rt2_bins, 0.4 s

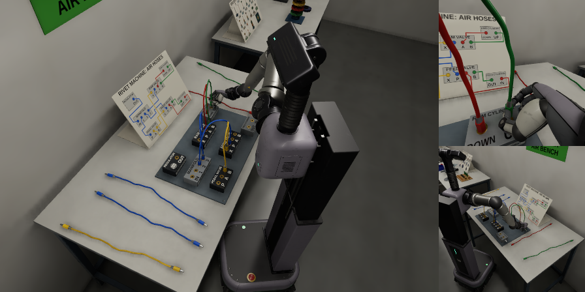R 254 -536 70, 68 29 -67, 38 -93 -2, 4, tips 16 27 91, 15 48 92, 5 38 53, -8 37 47. Base. Camera 358 656 1118, -9 -65 -76, -100 9 4

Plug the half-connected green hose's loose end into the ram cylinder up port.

0 129 129 125 128 128 128 255 128 128 128 128 128 128 128 128 128 128 128 128 128 128 128
